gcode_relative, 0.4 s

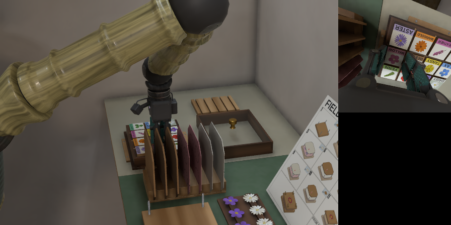R 594 -231 59, 0 1 -100, 59 81 1, 51. Base. Camera -394 -1237 832, 64 63 -43, 69 -73 -4

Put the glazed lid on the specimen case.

G91 G1 X19.5 Y-6.8 Z36.2
